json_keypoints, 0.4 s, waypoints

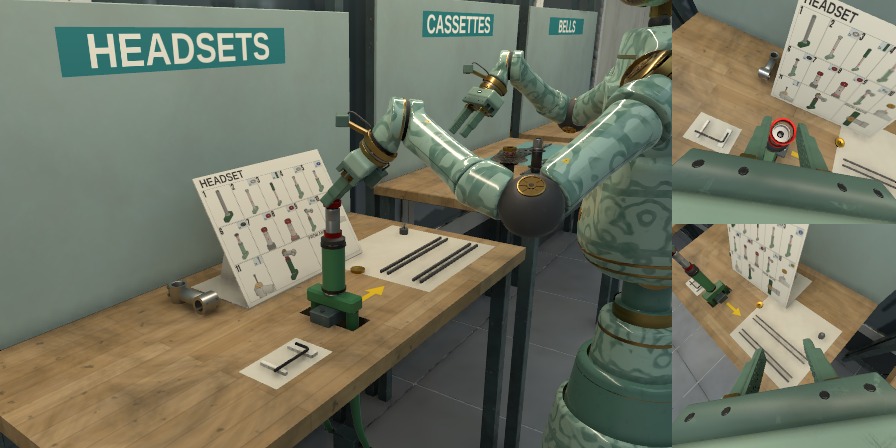R 459 -211 1115, 51 40 -76, 62 -79 0, 53. L 597 312 1055, 68 -3 -73, -4 -100 0, 34. Base. Camera 165 1318 1349, 37 -88 -30, -92 -39 -1
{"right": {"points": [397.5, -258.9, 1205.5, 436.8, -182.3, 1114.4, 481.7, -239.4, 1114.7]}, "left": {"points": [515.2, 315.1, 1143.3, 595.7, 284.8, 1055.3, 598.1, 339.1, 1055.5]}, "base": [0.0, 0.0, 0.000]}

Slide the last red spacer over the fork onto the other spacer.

{"right": {"points": [397.4, -258.9, 1205.6, 436.6, -182.3, 1114.4, 481.6, -239.4, 1114.7]}, "left": {"points": [515.0, 315.5, 1117.7, 595.7, 290.1, 1029.7, 597.7, 334.6, 1029.9]}, "base": [-0.1, 0.0, 0.000]}
